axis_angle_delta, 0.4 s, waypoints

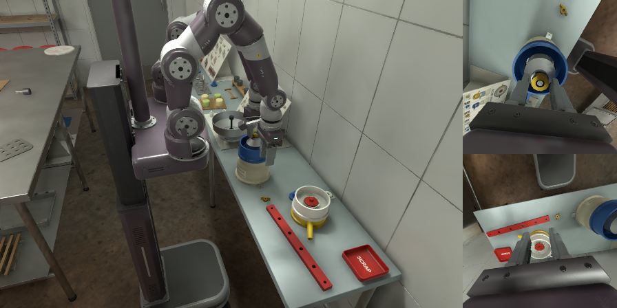R 317 -218 1098, 0 0 -100, 0 100 0, 38. L 383 51 1028, 0 0 -100, -98 -22 0, 42. Base. Camera -42 -945 1688, 25 77 -58, 95 -30 1

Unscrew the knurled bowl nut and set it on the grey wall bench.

right position: 0.0 0.0 0.0
left position: 0.0 0.0 -0.1; rotation: 0.01 0.00 -1.00 49.5
base: 0.0 0.0 0.0
